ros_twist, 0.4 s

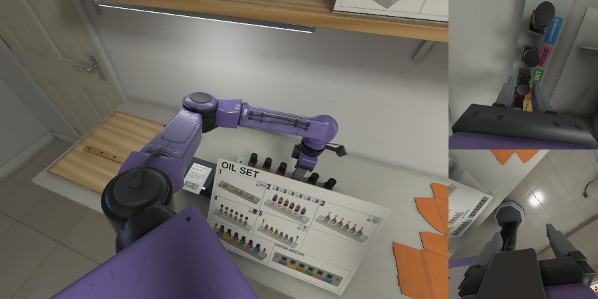R 310 -279 1242, 0 0 -100, 0 -100 0, 94. L 542 209 959, 0 0 -100, -84 -54 0, 36. Base. Head 53 50. Camera 97 62 1540, 39 51 -77, 80 -60 0

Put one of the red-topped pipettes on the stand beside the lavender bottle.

right_twist: {linear: {x: 0.000, y: 0.000, z: 0.000}, angular: {x: 0.00, y: 0.00, z: 0.00}}
right_gripper: {position: 0.094}
left_twist: {linear: {x: -0.019, y: 0.036, z: 0.069}, angular: {x: 0.00, y: 0.00, z: 0.17}}
left_gripper: {position: 0.036}
cmd_vel: {linear: {x: 0.000, y: 0.000}, angular: {z: 0.000}}
head: {pan: 0.00, tilt: 0.00}
